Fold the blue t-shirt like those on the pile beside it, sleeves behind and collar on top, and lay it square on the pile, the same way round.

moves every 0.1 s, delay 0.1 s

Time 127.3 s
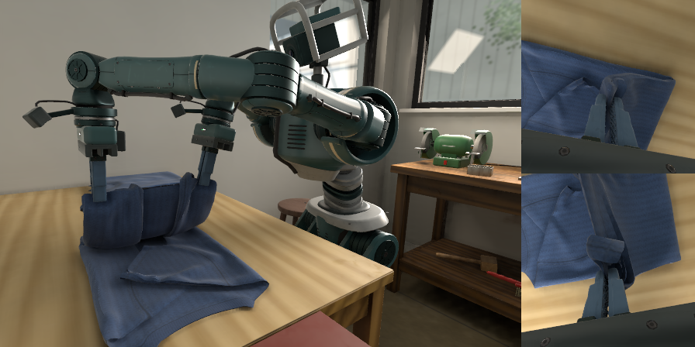C511 R469538413479597485441500581004e456470490 L429539383498600498442500581008e505488372

B498509500
B498509500
B498508500
B498508500
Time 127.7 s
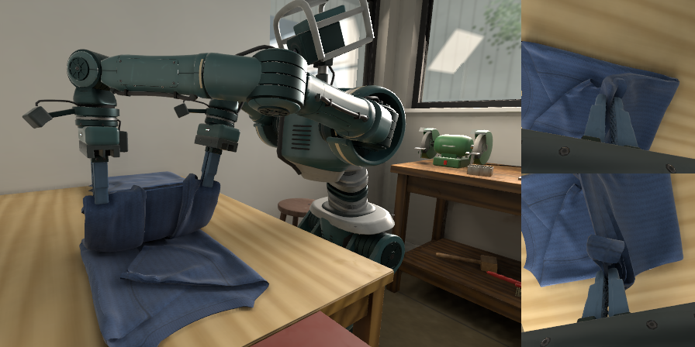C511 R472538410479597485441500581004e458470487 L431539380498600498442500581008e507488369

B498507500
B498507500
B499506500
B499505500
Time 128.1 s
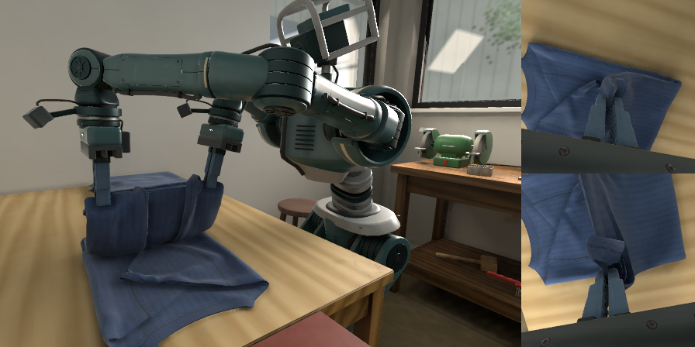C511 R474538407479597485441500581004e460470485 L433539377498600498442500581008e509488366

B499504500
B499503500
hold
B500501500
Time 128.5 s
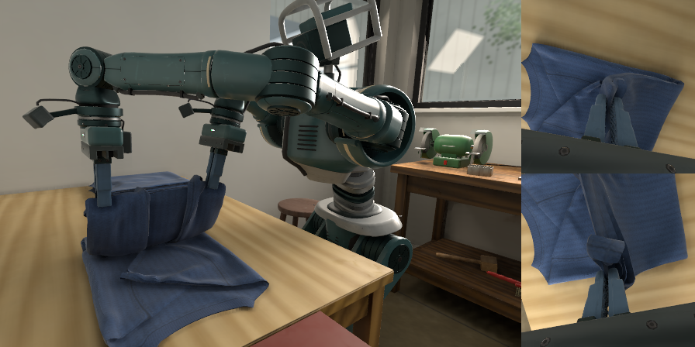C511 R475538406479597485441500581004e461470484 L434539376498600498442500581008e510488365

hold
hold
hold
hold
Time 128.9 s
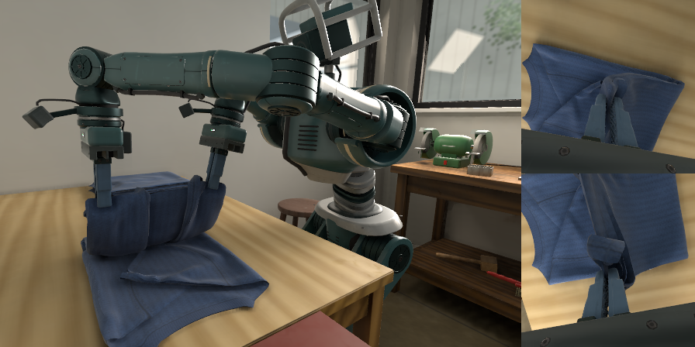C511 R475538406479597485441500581004e461470483 L434539376498600498442500581008e510488365

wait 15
R502502496 L503503496
R505505492 L505505492501500501500
R507508489 L507508489502500501500
R508509488 L508508488502500501500
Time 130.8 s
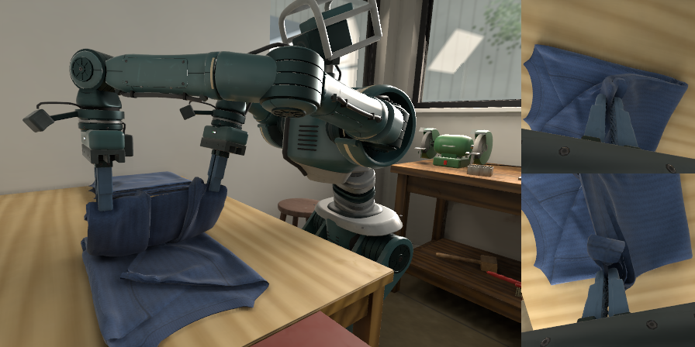C511 R476540403479597485441500581004e462471482 L436540374497600499442499581008e511489364

R508510488 L509510488502500501500
R509511487 L509511487502500502500
R509513486 L509513486502500502500
R509514486 L510514486502500502500
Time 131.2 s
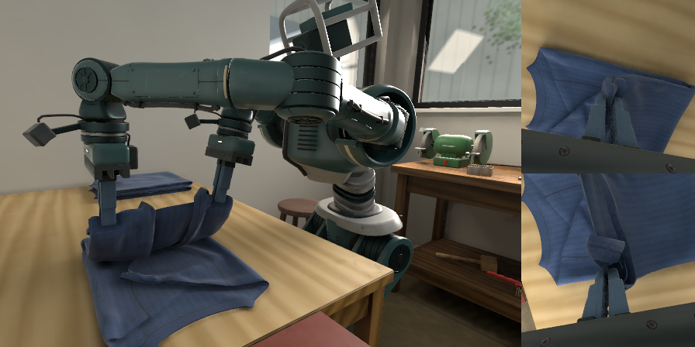C511 R480545397479597485441500581004e466475474 L440545367495600502442495581008e518492357

R509515487 L509516487502500502500
R508516487 L509517488502500501500
R508518488 L508518488502500501500
R508518489 L508518489502500502500
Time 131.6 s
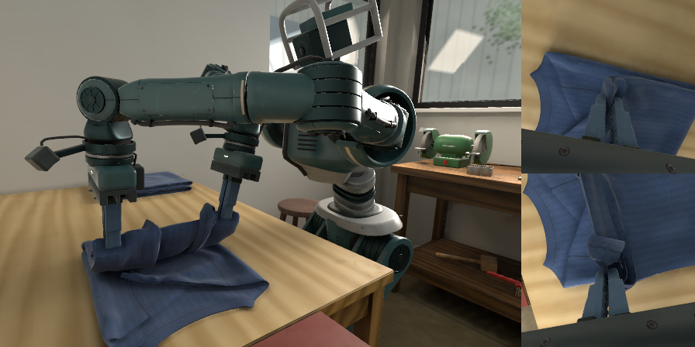C511 R484552392479597485441500581004e469479468 L443552362492600505442491581008e523496352

R507518490 L508518490503500502500
R506518490 L506517491503500502500
R505518492 L505518493
R505518493 L505517494502500502500
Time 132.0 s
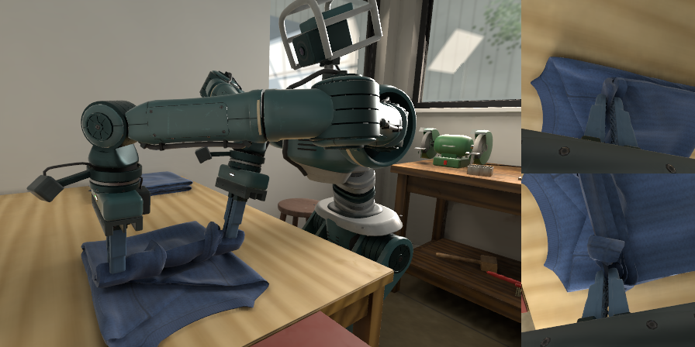C511 R486560388479597485441500581004e472484463 L446560358490599509442487580008e527500349

R504516495e500518494 L504516495
R503515495e496526496 L503515495501500501500
R502513497500501500500e496527496 L503514496501500501500
R502511497e497523498 L503511497
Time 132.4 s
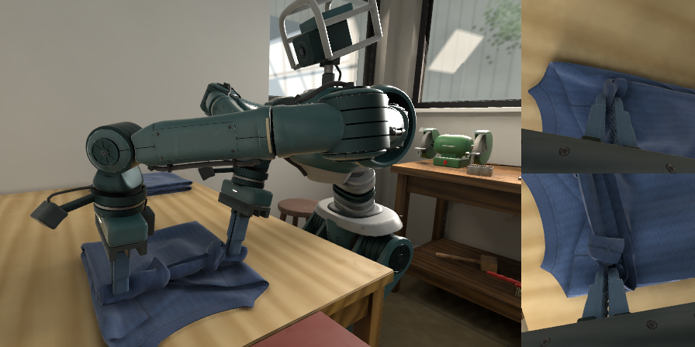C511 R488567386479597485442500581004e471494461 L448567356488599511442484580008e529504347

R501507498e498515499 L501506498501500501500
hold
R500500500
hold
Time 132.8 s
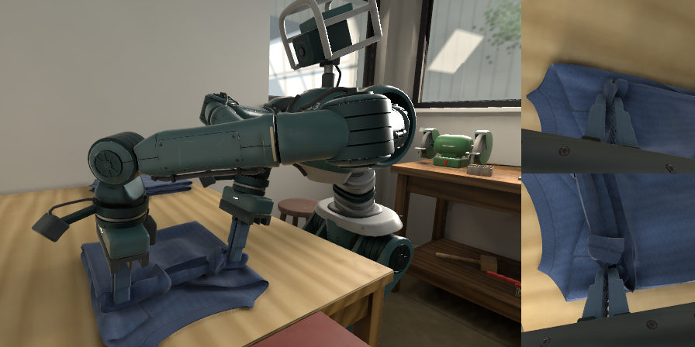C511 R488568385479597485442500581004e471498461 L448568356487598512442483580008e530505347

hold
hold
hold
R501500500
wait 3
R502501498499499499500 L502501498497501498500
R503502495497499498500 L504501496494501495500
R504502494496499497500 L504501495492500494500
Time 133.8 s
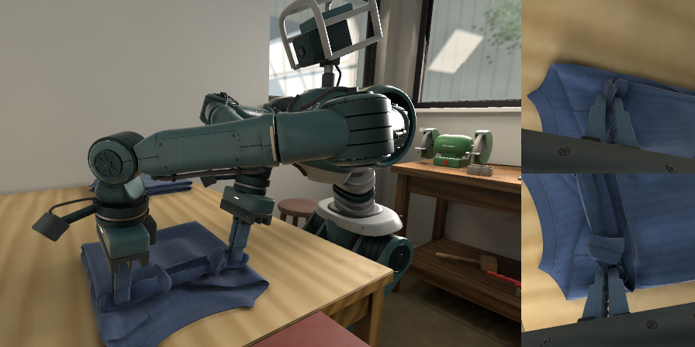C511 R489568385480597484441501581004e471498461 L449569355489599509443486581008e529504348

R504501495496499497518 L504501495492500494514
R503500496497499498500 L503501496492500495500
R502500497498500498514 L502500497492500495516
R502500496497500498500 L502500497493500494500
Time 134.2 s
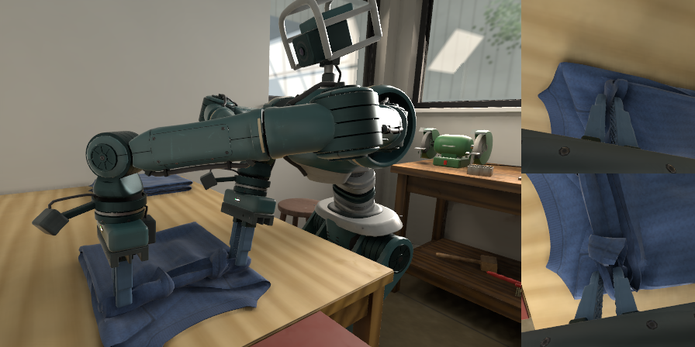C511 R491569383484596479440507580023e470499461 L450569353497600498442500581008e525502350

R502500496496499498500 L503500495493499494518
R503500495496499497500 L504500494493499495500
R504499494497500497506 L504498494493500496513
R505498494497500497500 L504497495495500496500
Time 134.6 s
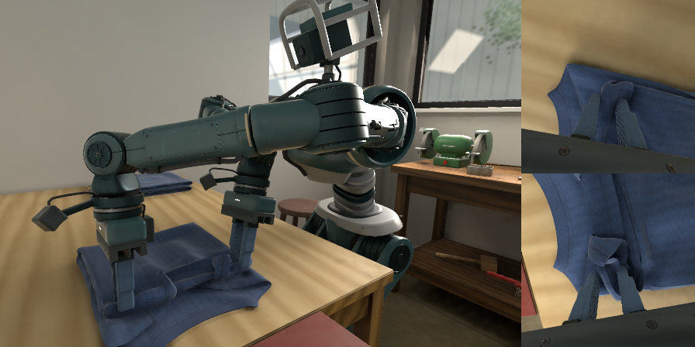C511 R492569381488596474440514579028e469500462 L451569351505599487442513580030e522501352

R505497494496499497500 L504497494496500497500
R504494494496499497500 L504495493496500497500e499492502
R504491494497499498500 L505491495496500497500
R504487496497499498500 L503486497497500498500
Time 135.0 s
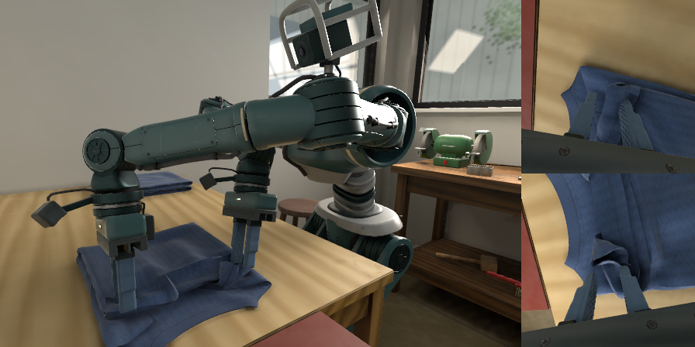C511 R494567378492595469440520578030e468500463 L453567349510598481443521579030e522498353

R502483498 L501483498
R498479502 L499479501
R495476506501501501500 L496476506501500501500
R487475511502501505500 L490476514504500503500
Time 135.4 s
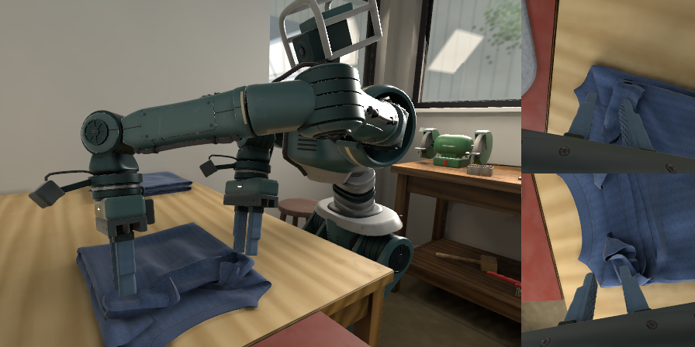C511 R494559378493594467440523577030e467496464 L454559348511597479443523579030e522494353

R480477516503502509476 L484477521507500504476
R477484522505502509500 L482484525508500505500
R479492526507501506500 L480491527507500505500
R479499528506501504500 L479499529506500505500
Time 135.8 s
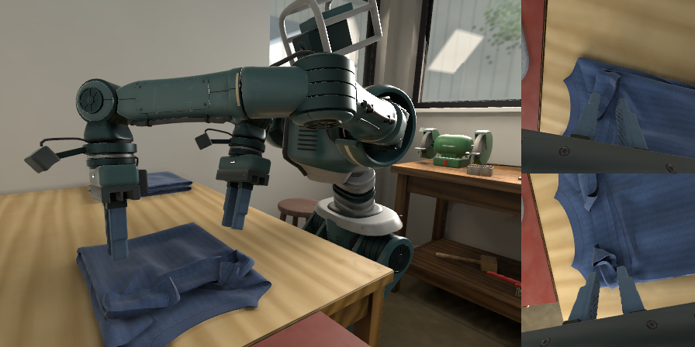C511 R486551386482594472440512579015e464488469 L447550358504599489442512580013e519493356

R480503527504501503500 L481504527504500503500
R488504517503501502500 L488504517502500502500
hold
hold
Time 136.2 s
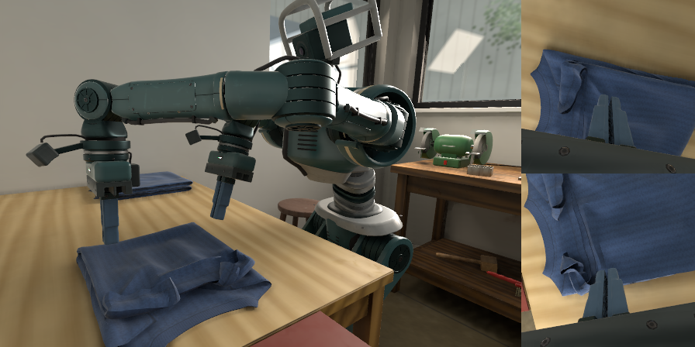C511 R479551395478595478441505580002e460487474 L440551367500600493441506581002e515494359

hold
R500506500 L501507499
R500513500 L503514497501500500500
R501520499500500501500 L505521496
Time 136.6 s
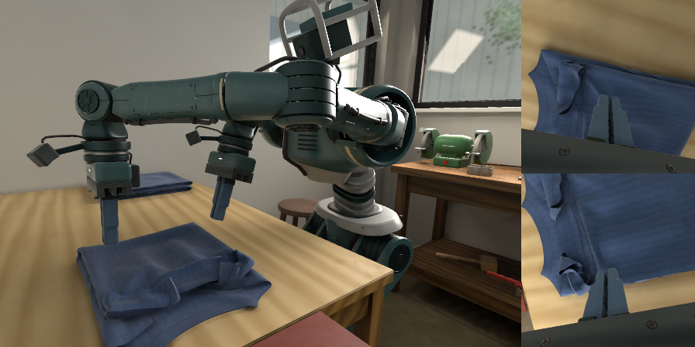C511 R479553394478595478441505580002e460488474 L441553366500600493441505581002e515495358

R501523499 L506523496
R501523499499500501500 L505524496501500501500
R500523500 L505524496
R500520499 L505521496
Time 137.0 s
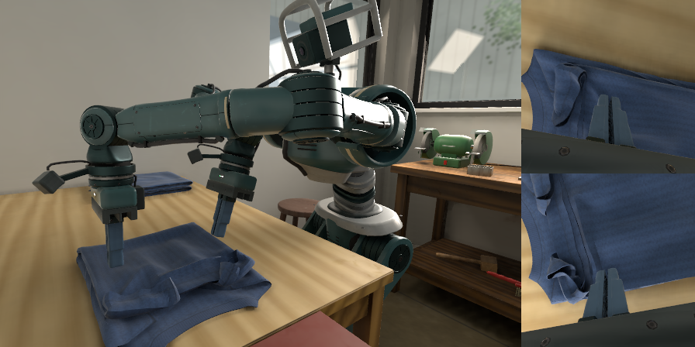C511 R480563394477595477441505580002e460493472 L443563365500600495441504581002e518500356

R500516500 L504517497
R500509500 L502509499
L501503500
hold
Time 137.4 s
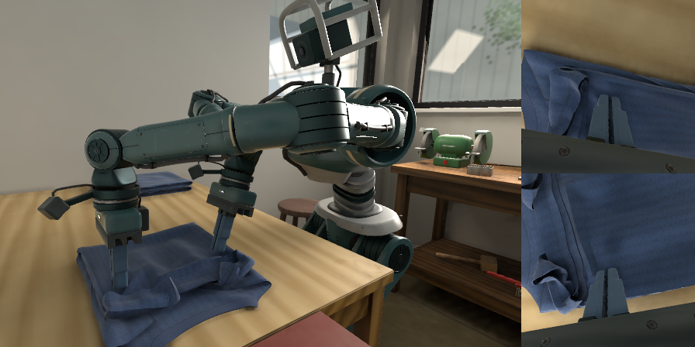C511 R480568394477595477441505580002e460495471 L444569364499600495441503581002e518502355

hold
hold
R500500500500500501500 L500501500
R500501500
L500502500
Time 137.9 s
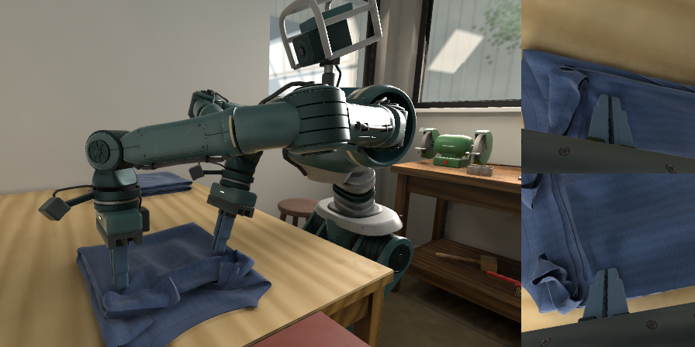C511 R480568394476594477441504580002e461495471 L444569364499600495441503581002e518502355

R500501499
R500502499 L500502500
hold
R499501500 L500502500
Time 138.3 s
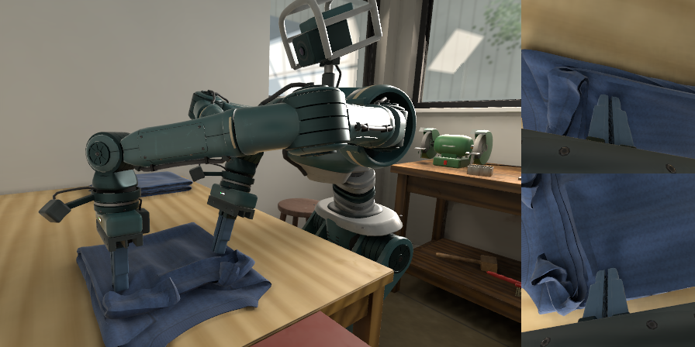C511 R480569394476594477441504580002e461495471 L444570364499600495441503581002e518502355

R499501500 L499502500
R499502500
L500501500
R500501499 L500502500
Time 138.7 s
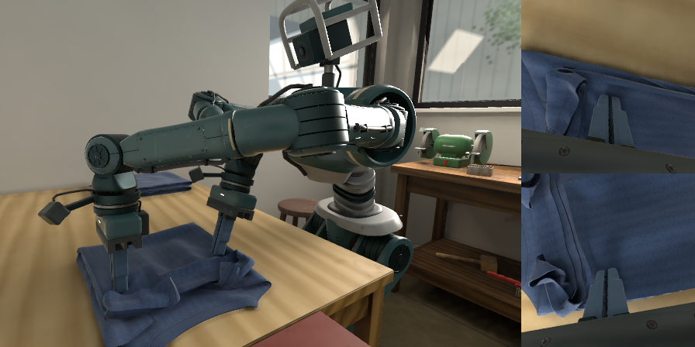C511 R479570394476594477441504580002e461496471 L444571364499600495441503581002e518503355

R500501499
L500502500
R499501500 L500502500
R499502500
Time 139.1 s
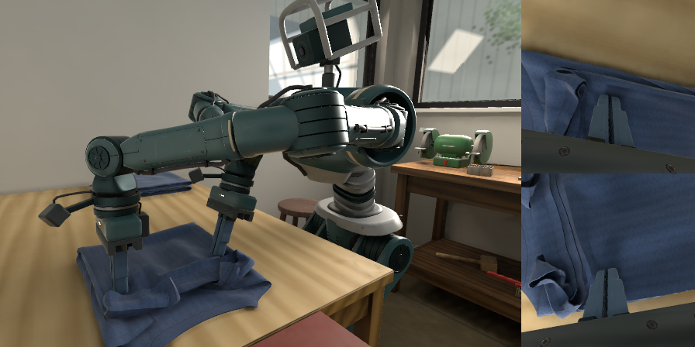C511 R479570394476594477441504580002e461496471 L444571364499600495441503581002e518503355

R499502500500500500508 L501502499500501500508
R501501498 L502502498
R502501497500500500511 L502502497500500500514
R503501496 L502501497
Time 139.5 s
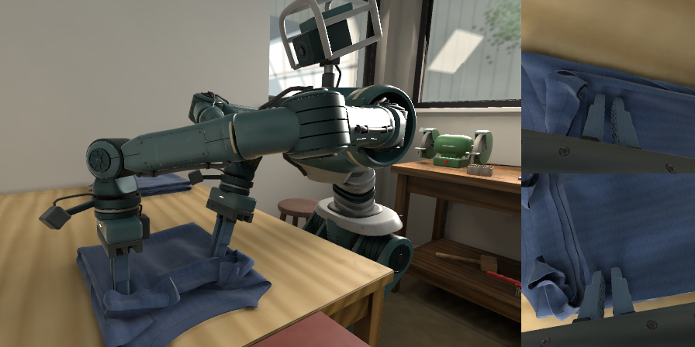C511 R480571393476594477441504580018e461497470 L445572363499600495442503581018e518503354

R502501496500500500508 L503502496500500500508
R502501496 L503502496
R503501496500500500507 L503502496500500500507
R503502496 L502502496
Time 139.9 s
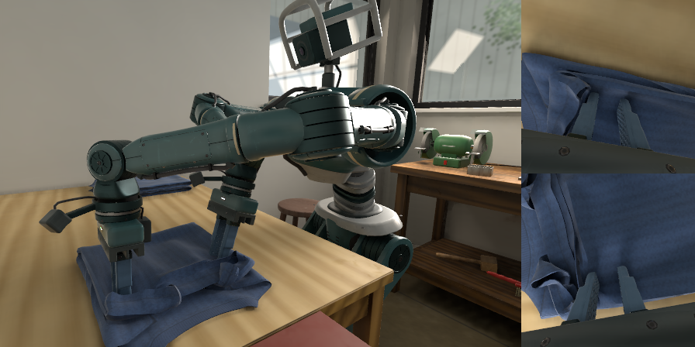C511 R480571391476594477441504580030e462497469 L446573362499600495442503581030e519504354

R502502496500500500508 L502502496500500500508
R502501496 L503502496
R503501496500500500508 L503501497500500500508
R503501496 L503501496
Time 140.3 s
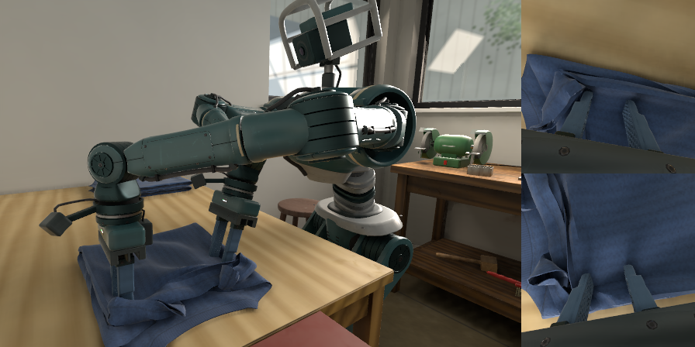C511 R482572390476594478441504580049e464498467 L447573360499600495442503581049e521504353

R502501496500500500507 L502501496500500500507
R502501496 L502501496
R502501496500500499508 L503502497500500500508
R503501496 L503501496
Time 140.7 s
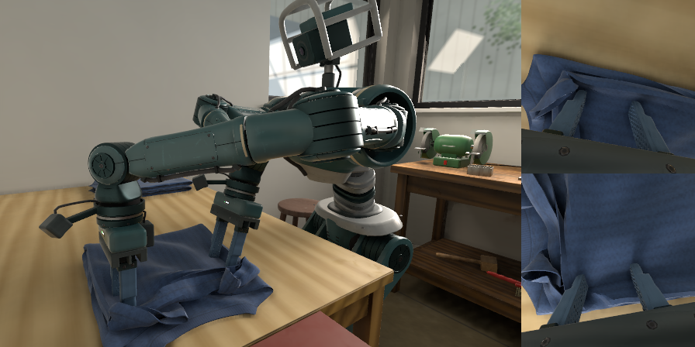C511 R482572388476595478441504581064e465499466 L448573358499600495442503581064e522504352

R503500496499500500508 L502501496500500500508
R503500496 L503501496
R502501496500500500508 L503502497500500499508
R502501496 L502502496
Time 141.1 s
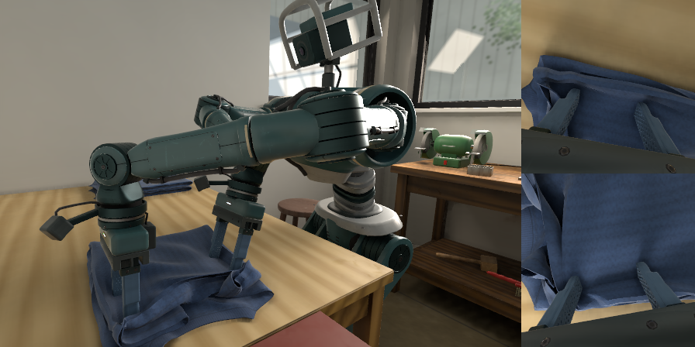C511 R484572386476594477441504581080e466499464 L449573357499600496442503581079e523504351

R503501496500500500507 L502501497500500500508
R503501496 L503501496
R503501496500499500508 L503502496500500500508
R502501496 L502502496
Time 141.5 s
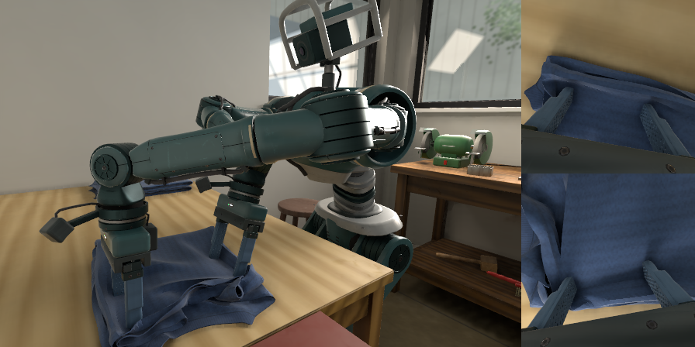C511 R485572385476594477441504580094e468500463 L450573355499600496442503581095e525504350

R503501496500500500508 L502501497500500500507
R503501496 L503501496
R503501496500500500508 L502501496499500500508
R503501496 L502502496
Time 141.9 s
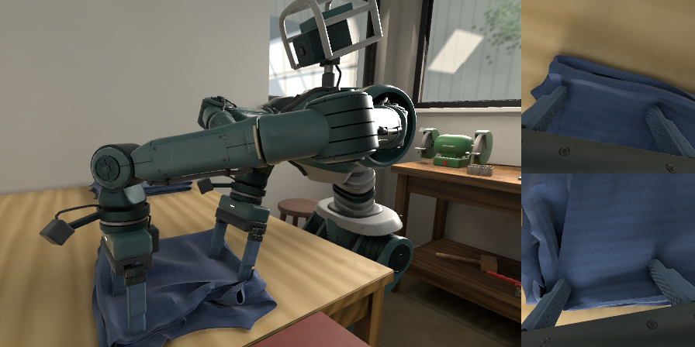C511 R486572383476594477441504581110e469500462 L451573354499600496442503581110e526504349

R503501496 L502501497
hold
L501502498
hold
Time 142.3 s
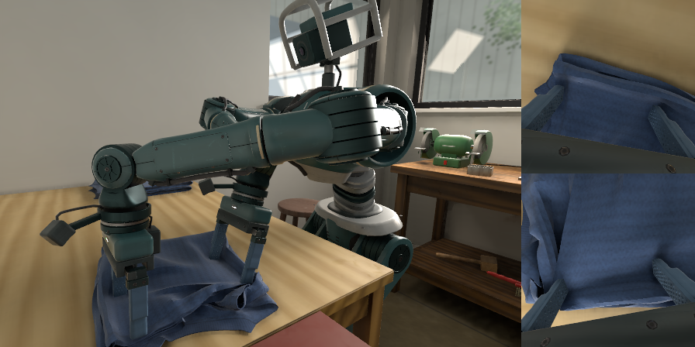C511 R486572382476594477441504581110e470500461 L452573353498600496442503581110e527504349

hold
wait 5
R500489500 L500490499
R500477500 L499478500499499500500
R499468501499500501500 L498468502499499502500
